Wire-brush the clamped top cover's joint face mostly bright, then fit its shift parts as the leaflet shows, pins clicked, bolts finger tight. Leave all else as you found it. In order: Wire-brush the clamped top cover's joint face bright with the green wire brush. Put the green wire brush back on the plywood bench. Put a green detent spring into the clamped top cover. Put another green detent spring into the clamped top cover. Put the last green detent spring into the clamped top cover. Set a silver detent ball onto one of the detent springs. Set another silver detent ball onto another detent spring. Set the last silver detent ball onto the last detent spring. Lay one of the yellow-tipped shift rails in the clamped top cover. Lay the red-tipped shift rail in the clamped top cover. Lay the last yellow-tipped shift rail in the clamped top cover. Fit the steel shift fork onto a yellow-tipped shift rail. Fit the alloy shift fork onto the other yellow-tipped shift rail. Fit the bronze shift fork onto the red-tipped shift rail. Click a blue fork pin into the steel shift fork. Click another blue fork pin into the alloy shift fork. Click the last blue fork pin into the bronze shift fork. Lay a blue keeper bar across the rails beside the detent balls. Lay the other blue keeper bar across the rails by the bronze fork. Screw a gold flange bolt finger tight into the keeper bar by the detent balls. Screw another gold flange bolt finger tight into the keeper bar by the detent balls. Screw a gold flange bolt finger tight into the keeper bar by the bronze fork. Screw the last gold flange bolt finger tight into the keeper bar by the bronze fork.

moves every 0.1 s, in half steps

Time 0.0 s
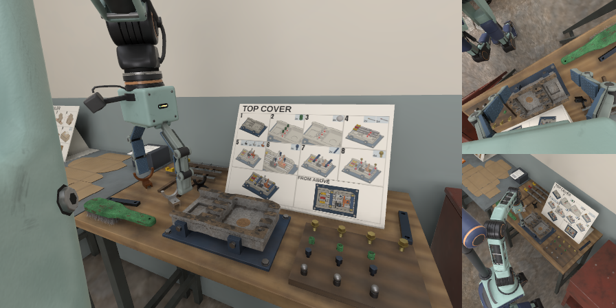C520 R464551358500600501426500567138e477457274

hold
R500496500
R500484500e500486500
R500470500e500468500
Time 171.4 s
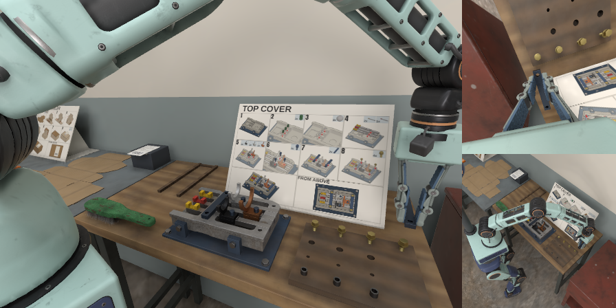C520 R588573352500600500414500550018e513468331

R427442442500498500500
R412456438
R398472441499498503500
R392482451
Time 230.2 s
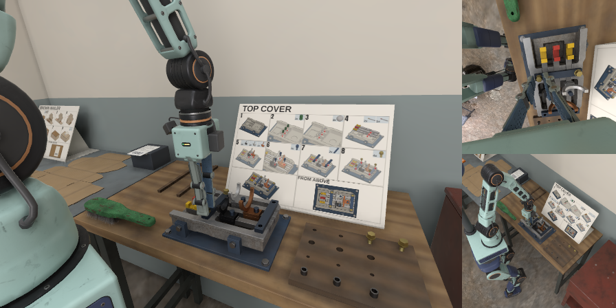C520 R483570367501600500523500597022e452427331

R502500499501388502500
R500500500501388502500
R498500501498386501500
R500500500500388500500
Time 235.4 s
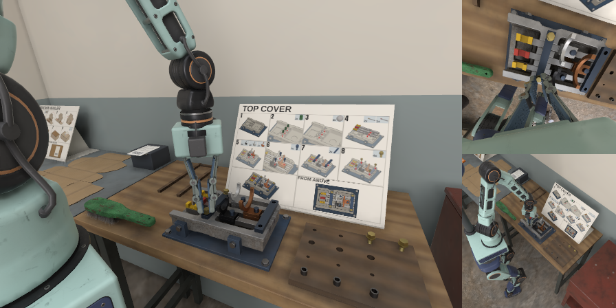C520 R483571367500600500600500506012e446428335

R499500498499614498500
R499500498499606498510
R499500498499564498500
R500500500499524498500
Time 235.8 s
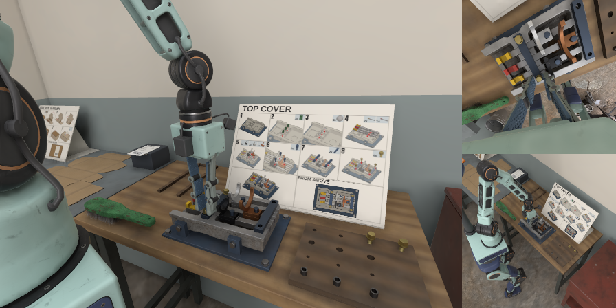C520 R483571367500600500579500438022e442429338

hold
hold
hold
R500500500498452501500
R501500502498406501500
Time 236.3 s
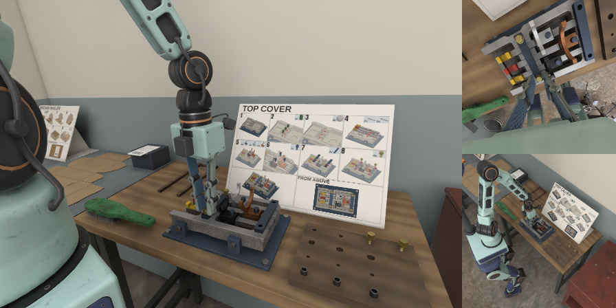C520 R483571367500600500586499449022e442429338

R503500501501388502500
R500500500501386502500
R499500498501384502500
R500500500501386502500
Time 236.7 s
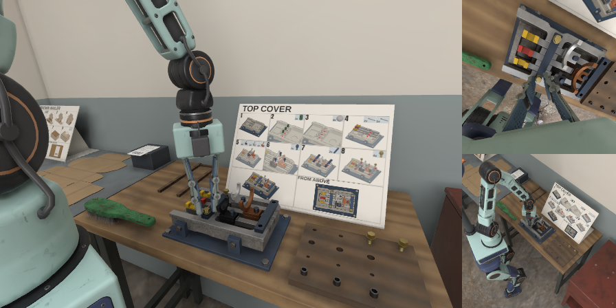C520 R483571367500600500595500532022e448427335

R500500500500384500500
R500500500500384500500
R500500500499384503500
R500500500499386503500
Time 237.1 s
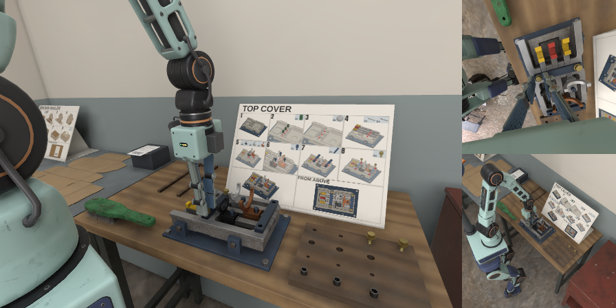C520 R483571367500600500537500593022e452427332

R500500500501386502500
R499500498501386502500
R500500500500384500500
R500500500500384500500
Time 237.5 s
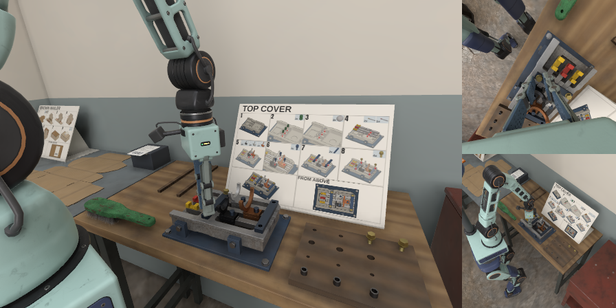C520 R483571367500600500453500588022e456427329

R500500500501386502500
R500500500501384502500
R500500500501386502500
R500500500500384500500
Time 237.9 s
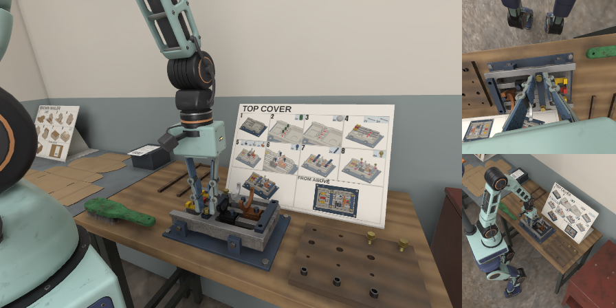C520 R483571367500600500402500521022e460427327

R500500500500384500500
R500502500501386502500
R500500500501386502500
R500500500500384500500
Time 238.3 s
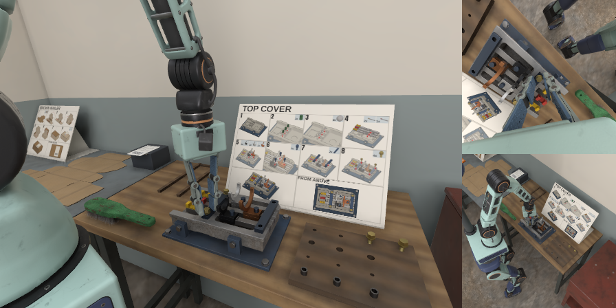C520 R484571367500600500421500439022e464427324

R500500500500384500500
R500500500501384502500
R500500500501384502500
R500500500501384502500
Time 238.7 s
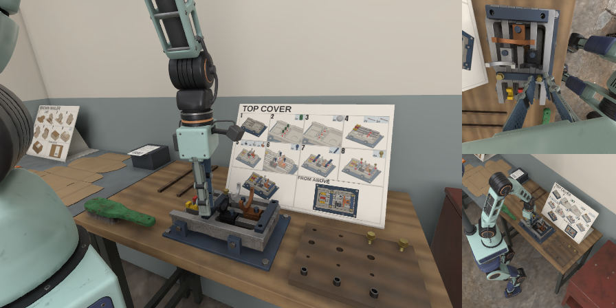C520 R484571367500600500497500400022e469428321

R500500500500386500500
R500500500500386500500
R500500500501384502500
R500500500501392502478
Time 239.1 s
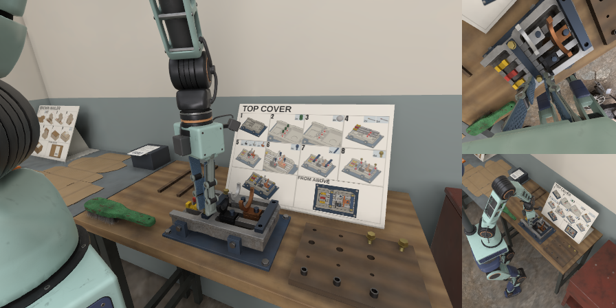C520 R484571367500600499574499433022e474429318

R500500500503432501500
hold
R500500500500498500500
hold
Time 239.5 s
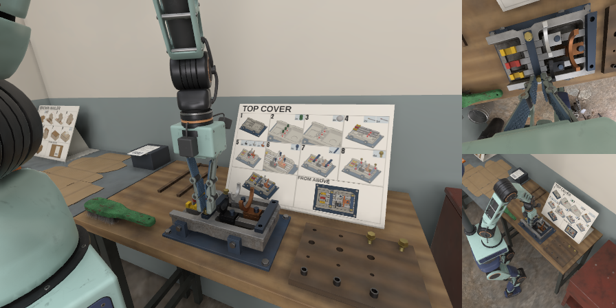C520 R484571367500600500591500458012e477430316

hold
R500500500500546500500
R500500500500592500500
R500502500499608498500
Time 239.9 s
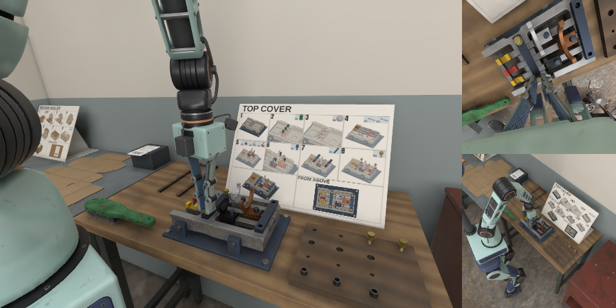C520 R484571367500600500571500430012e474429318

R500502500497608499500
R500502500497610499500
R500502500499610498500
R500502500499608498500
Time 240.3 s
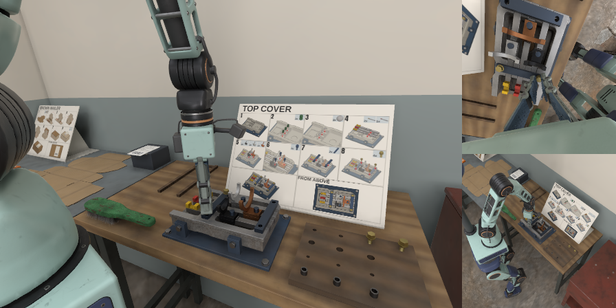C520 R484571367500600500497500400012e469428321

R500502500500608500500
R500502500500610500500
R499502503499610498500
R499502503497610499500
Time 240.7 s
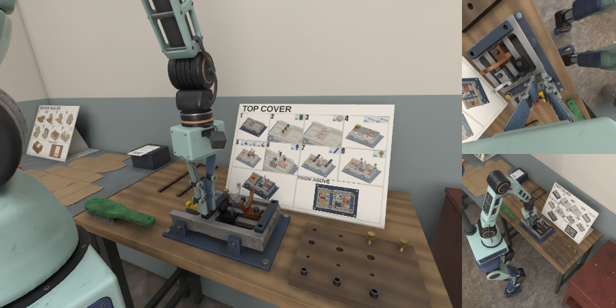C520 R484571367500600500425500434012e464427324

R501502502497610499500
R501502502500608500500
R501502502501608497500
R501502502499608498500
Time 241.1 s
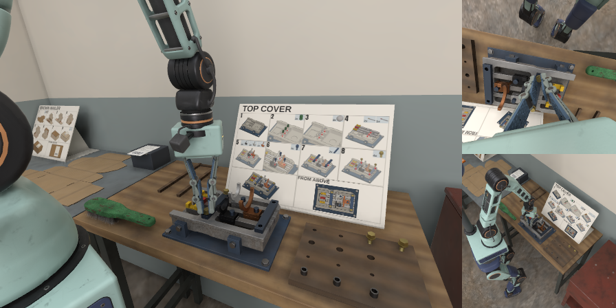C520 R483571367500600500401500511012e460427326

R501502502499608498500
R501500502499608498500
R501500502499610498500
R501500502501608497500
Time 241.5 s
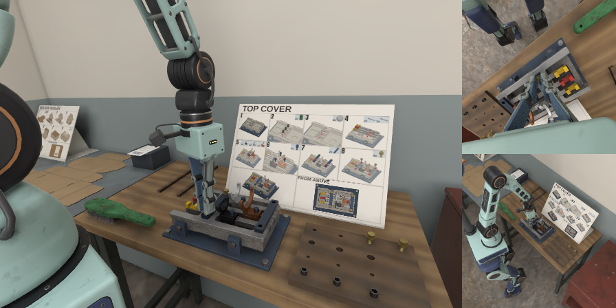C520 R483571367500600499441500580012e457427329

R503500501501608497500
R503500501499608498500
R503500501499610498500
R503500501499608498500
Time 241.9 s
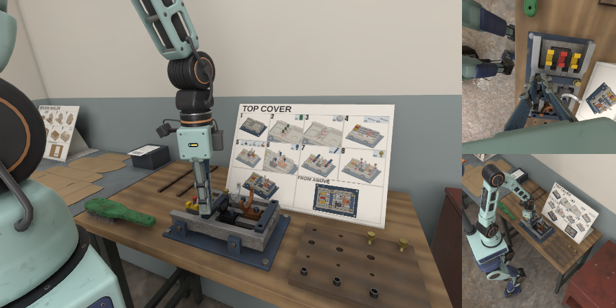C520 R483571367500600499518501598012e453427331

R503500501501610497500
R502500499501610497500
R502500499499610498500
R502500499499608498500
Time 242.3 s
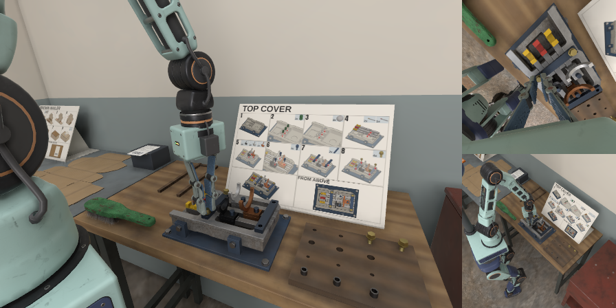C520 R483571367500600500585500553012e449427334

R502500499499608498500
R502500499499610498500
R502500499499604498500
R500500500499574498500
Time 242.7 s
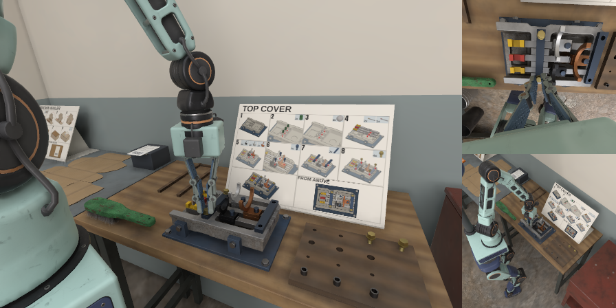C520 R483571367500600500597501476012e445428337

R500500500499544498500
R500500500499530498500
R500500500499528498500
R500500500500528500500
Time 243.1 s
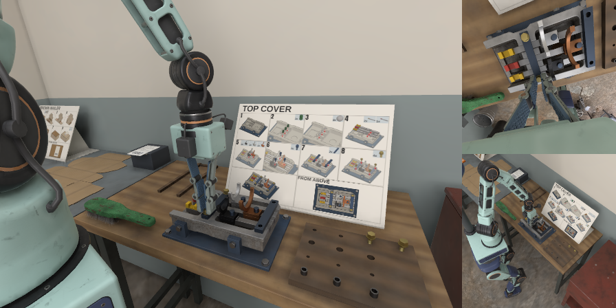C520 R483571367500600500586500449012e442429338

R500500500500526500500
R500500500500520500500
R500500500500514500500
R500500500500510500500
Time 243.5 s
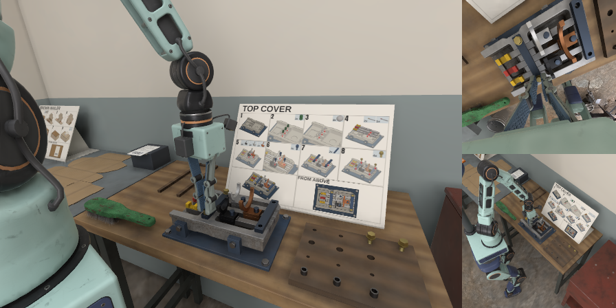C520 R483571367500600500578500437012e441429339

R500500500500496500500
hold
hold
hold
hold
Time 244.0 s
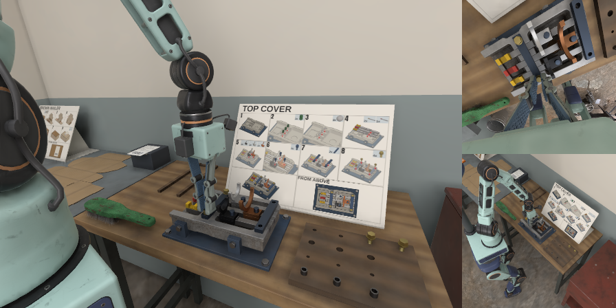C520 R483571367500600500579500438012e441429339

R500500500500500500510
hold
hold
hold
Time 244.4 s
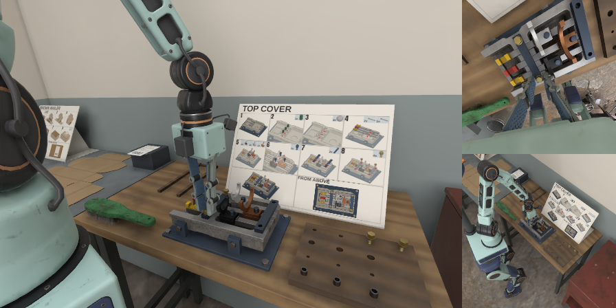C520 R483571367500600500579500438022e441429339

hold
hold
R500486500
R502468499500498500500
R514452496500490500500
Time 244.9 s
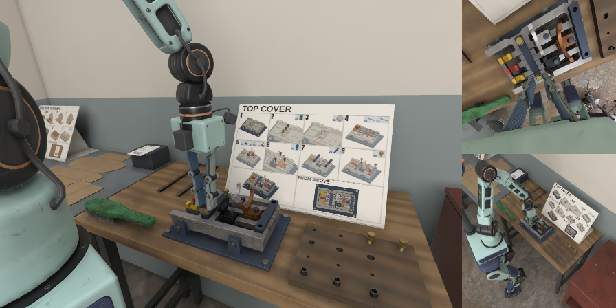C520 R484566367500600500580500439022e441428336

R533446495500478500500
R563454490500458500500
R593468484500440500500
R611484480498424501500
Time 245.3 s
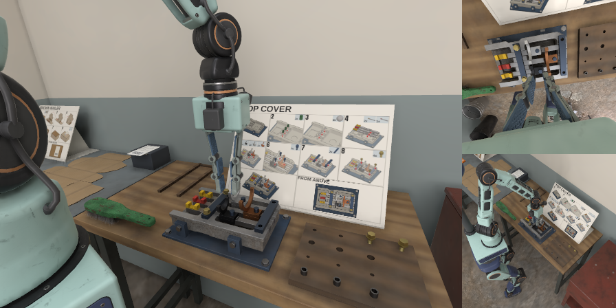C520 R499557364500600501596500471022e445425330

R616494481498414501500
R618500480500406500500
R619500477502400499500
R614500477502400499500
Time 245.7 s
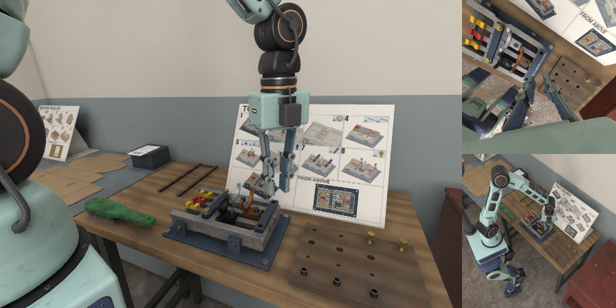C520 R525557359500600500591500541022e460430335

R615502479502402499500
R618502480502402499500
R615504479502406499500
R615514479501410497500
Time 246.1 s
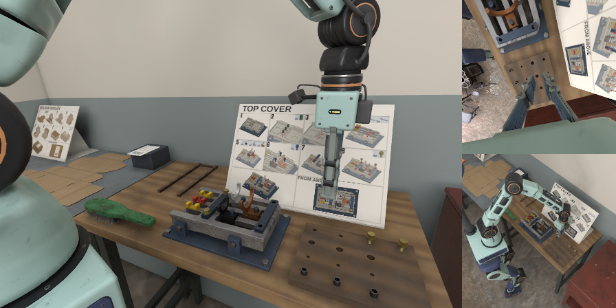C520 R550557354499600500542500591022e478437336

R609528479501418497500
R589544484501432497500
R564556488501450497500
R537558495501470497500
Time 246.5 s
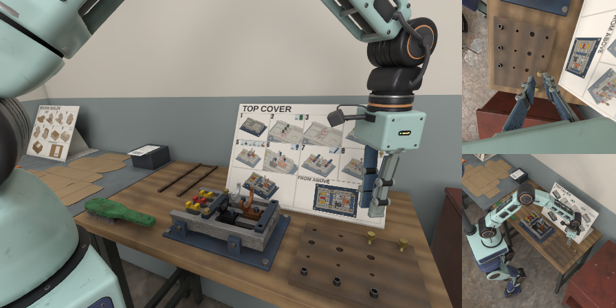C520 R568568351499600500497500600022e495448334

R517552499499486498500
R504540500
R500530500
R500516500
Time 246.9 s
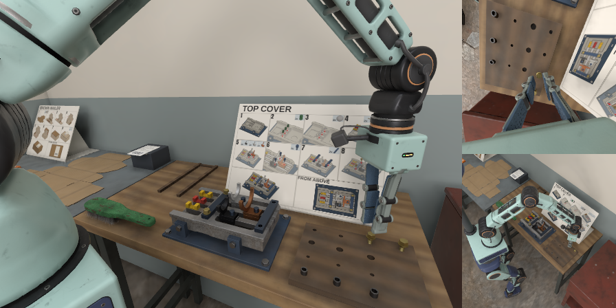C520 R569576351500600500494500600022e500454335

hold
hold
R500510500502500499500
R500522500
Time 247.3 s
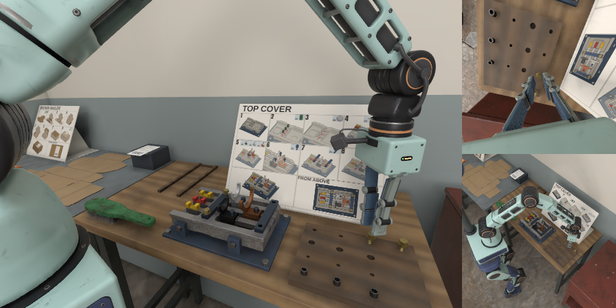C520 R569577351500600500494500600022e501454335

R500524500
R498520501
hold
R500504500
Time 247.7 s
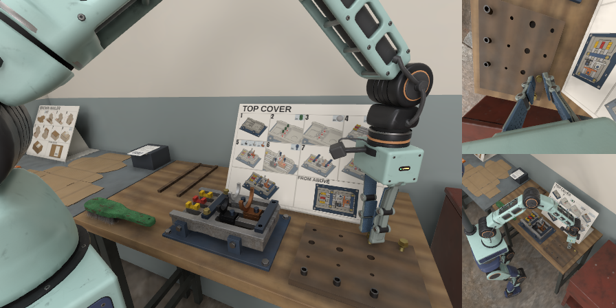C520 R569581351500600500494500600022e502456336

hold
R500500500501500502486
hold
R500500500500500500500
hold
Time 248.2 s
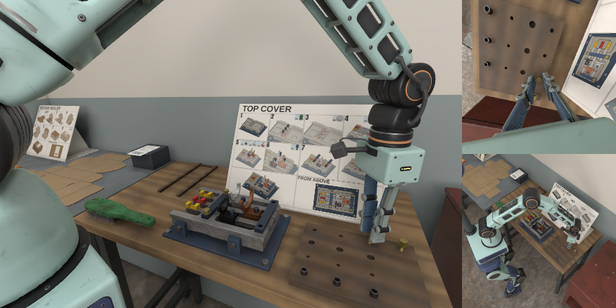C520 R569581351500600501494499600022e502456335

hold
hold
hold
hold
